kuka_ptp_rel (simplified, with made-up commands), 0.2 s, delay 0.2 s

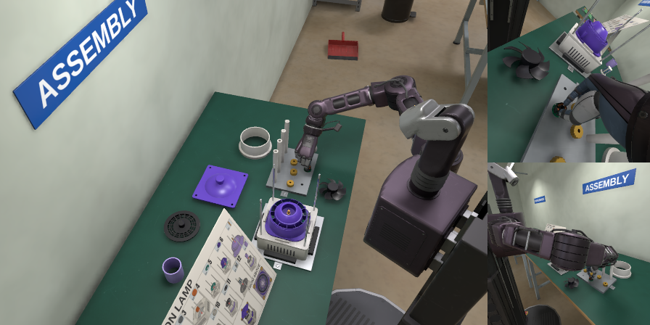R joints 86 51 -111 87 130 -59 -90, 456 -176 47, 0 0 -100, -29 96 0, 3, tips 13 28 104, 13 49 105, 5 37 55, -8 34 49, -18 34 45. Torso joints 644. Base. Camera -56 643 1124, 48 -47 -74, -73 -68 -3

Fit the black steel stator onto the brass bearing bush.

PTP_REL {A1 0.02, A2 0.03, A3 -0.01, A4 0.06, A5 -0.02, A6 0.03, A7 0.03}
GRIP(0.0)
SET_little({little_x -0.2, little_y 0.0, little_z 1.1})
